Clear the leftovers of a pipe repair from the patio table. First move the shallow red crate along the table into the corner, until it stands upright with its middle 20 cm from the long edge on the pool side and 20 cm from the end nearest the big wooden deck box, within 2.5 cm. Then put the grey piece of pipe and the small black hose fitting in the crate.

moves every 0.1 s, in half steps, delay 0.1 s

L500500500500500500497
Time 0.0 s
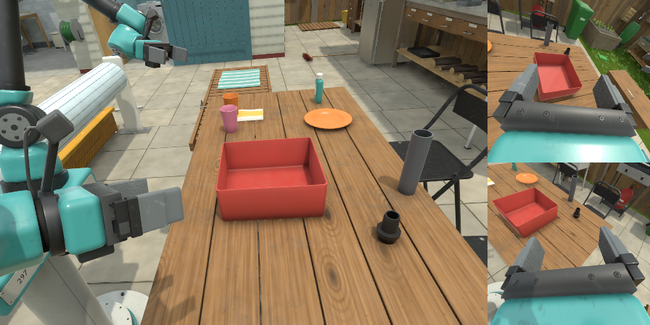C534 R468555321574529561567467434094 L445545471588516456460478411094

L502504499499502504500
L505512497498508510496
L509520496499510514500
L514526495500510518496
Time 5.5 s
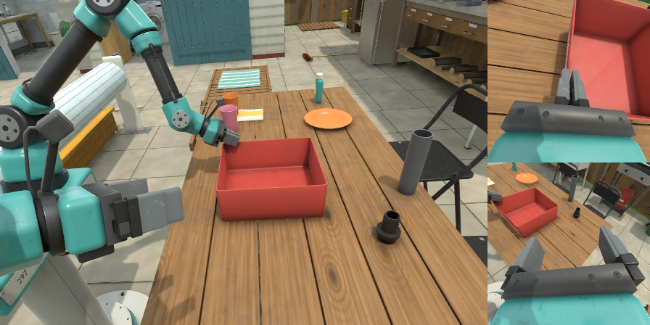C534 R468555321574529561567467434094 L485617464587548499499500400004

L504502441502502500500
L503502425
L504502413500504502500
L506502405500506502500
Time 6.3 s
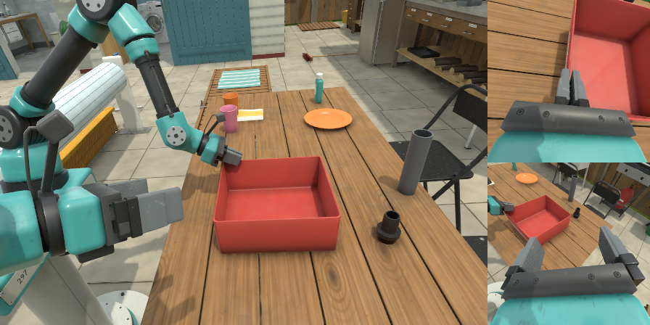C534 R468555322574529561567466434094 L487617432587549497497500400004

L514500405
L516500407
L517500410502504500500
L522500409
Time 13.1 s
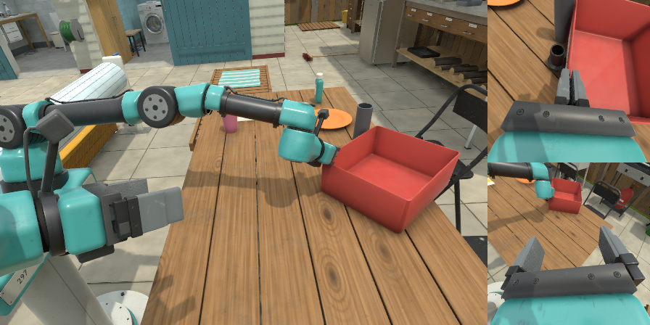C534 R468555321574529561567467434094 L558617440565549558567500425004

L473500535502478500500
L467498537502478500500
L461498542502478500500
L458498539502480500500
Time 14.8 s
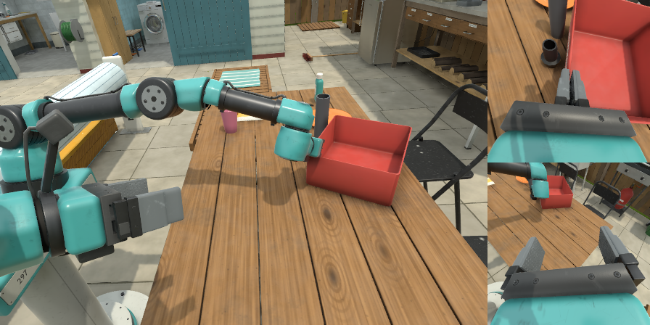C534 R468555321574529561567467434094 L546617450545548575586500449004

L488500471500510500500
L477500451501518502500
L465500440501524502500
L452500433500528502500
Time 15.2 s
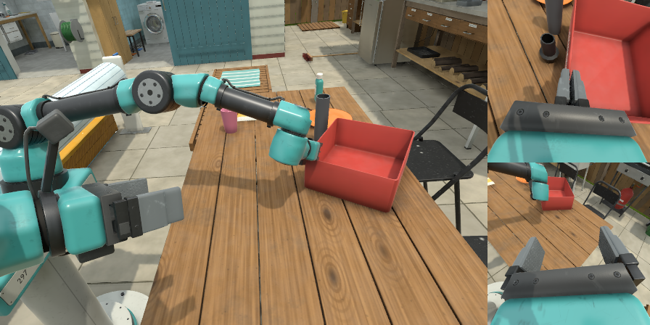C534 R468555322574529561567467434094 L542617442551548571581500442004

L440500439501528502500
L433500445501526502500
L429500451502526500500
L425500453501526502500
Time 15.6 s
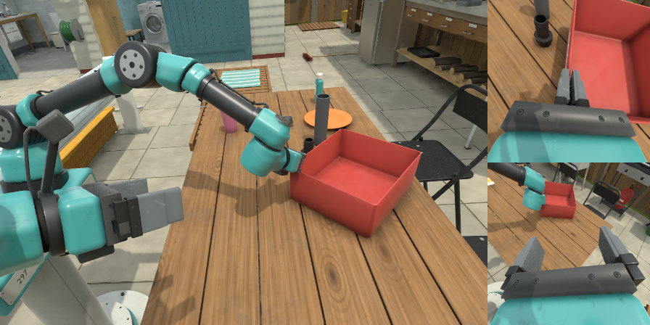C534 R468555322574529561567467434094 L529617429565548559568499426004

L421500459501526502500
L418498462501524502500
L418500462501524502500
L420500465501524502500
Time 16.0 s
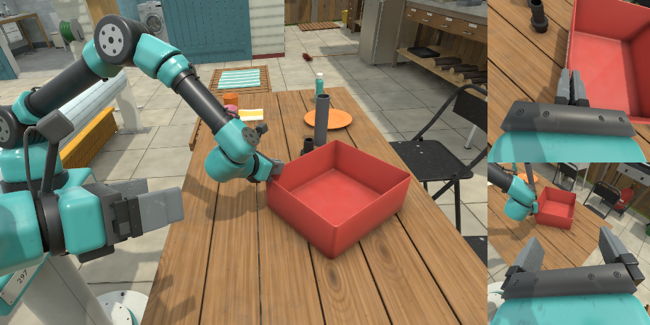C534 R468555321574529561567467434094 L512617420575548546553499415004

L420500465501524502500
L420498463502524500500
L420500463502524500500
L421500461502524500500
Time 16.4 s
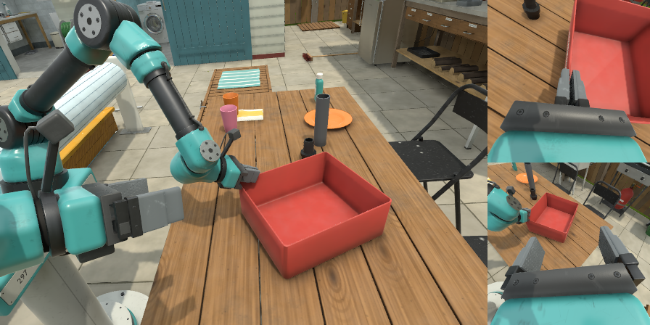C534 R468555321574529561567467434094 L494617412581548532537500407004

L421498459501524502500
L424500455502524500500
L424500455502524500500
L426500450500524500500
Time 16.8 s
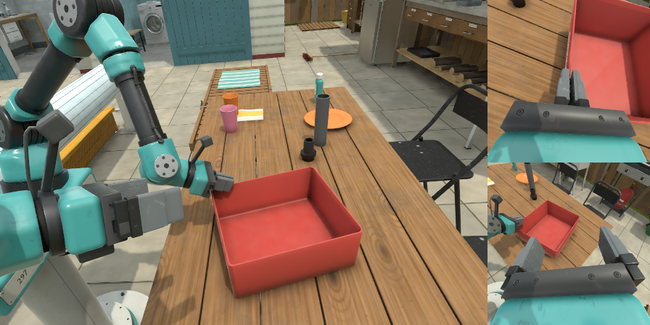C534 R468555321574529561567467434094 L477617402586549518520500402004

L428500446500524500500
L438500450502522500500
L445500454502520500500
L461500464500514500500
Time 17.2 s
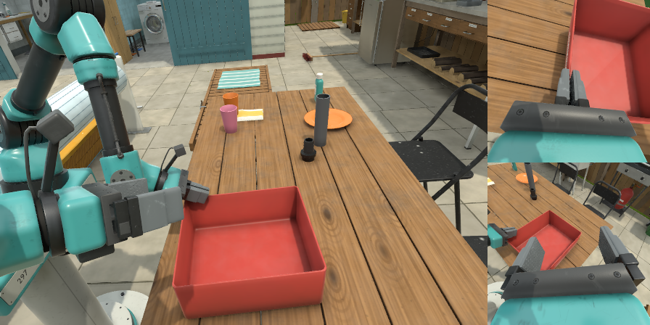C534 R468555321574529561567467434094 L464617392587548505505500400004

L475500476500510500500
hold
hold
L500500500
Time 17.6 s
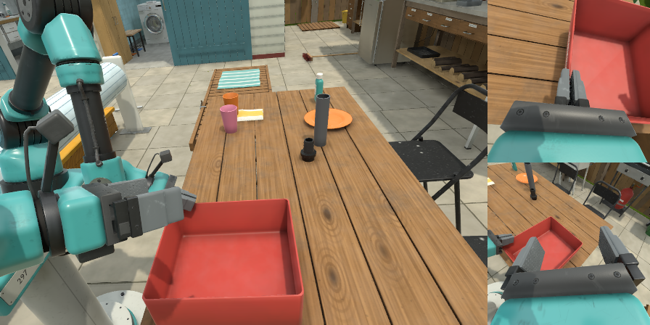C534 R468555321574529561567467434094 L458617387587549498498500400004

hold
L500498500500502500526
L500498500
hold
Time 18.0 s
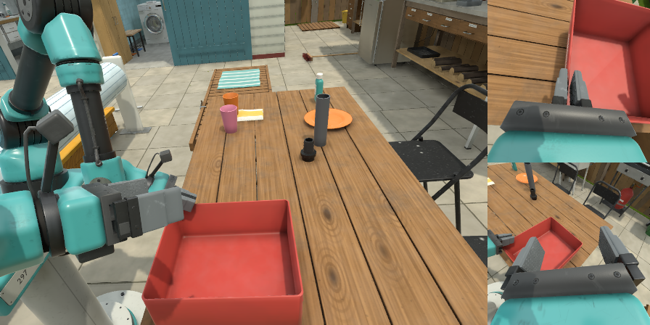C534 R468555321574529561567467434094 L458617387587548498498500400014

hold
hold
hold
L500498500
L496486499
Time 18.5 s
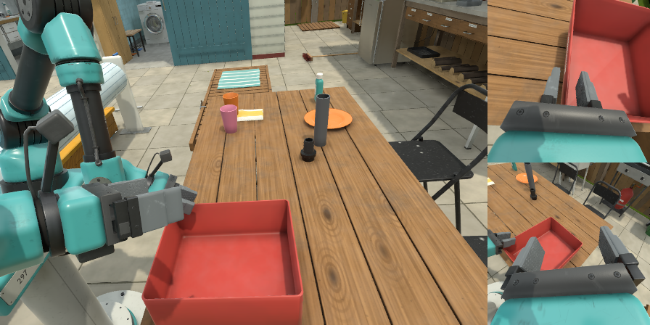C534 R468555321574529561567467434094 L458617387587549498497500400030

L494470501
L491446502
L494430509500498500505
L513430532500496500500
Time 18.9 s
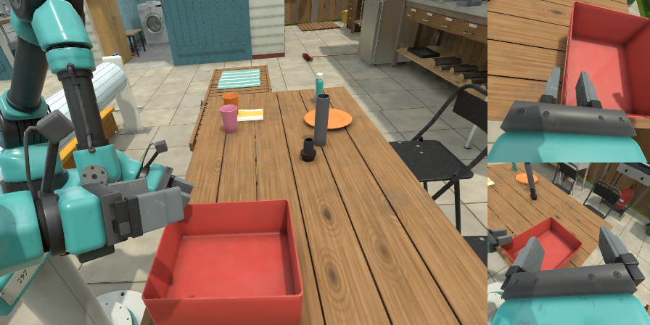C534 R468555321574529561567467434094 L456608387587548498497500400030

L538444556500494500508
L559462573500492500500
L566482577500490500505
L569488580500490500500
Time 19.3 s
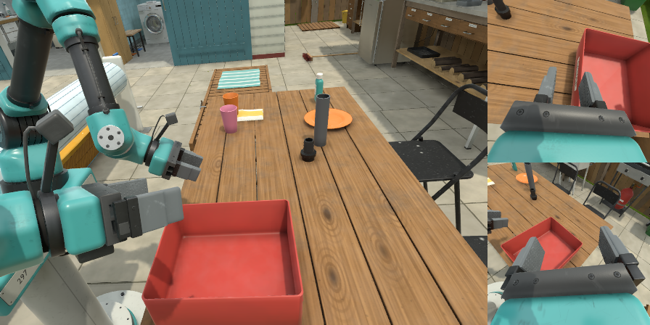C534 R468555321574529561567467434094 L466598400587549502502500400045

L568488580500490500505
L568488578500490500500
L569490580500490498505
L569488580500492498500
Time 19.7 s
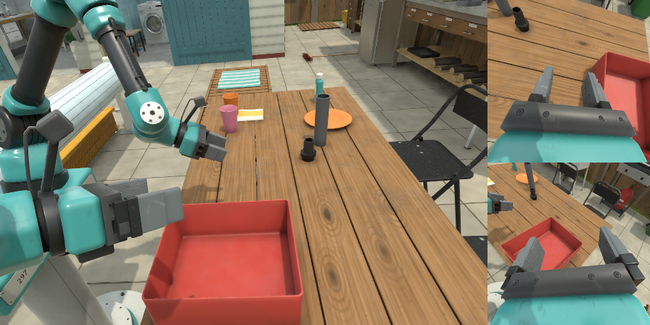C534 R468555321574529561567467434094 L481595417587549509510500400055

L569488580500492500506
L569488580500490500500
L568490578500490500505
L569488580500490500500
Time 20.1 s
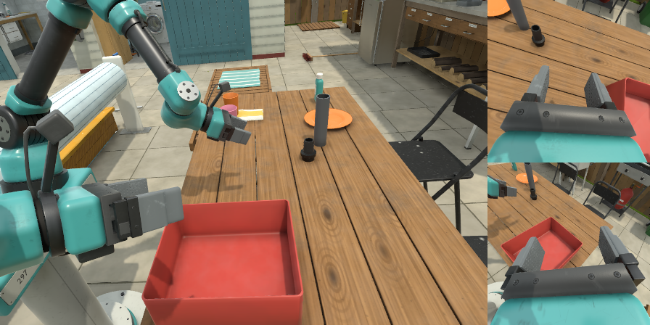C534 R468555321574529561567466434094 L496593435586548515517500401066

L569488580500492498505
L568488580500492498500
L569488580500490500505
L568488578500490500500
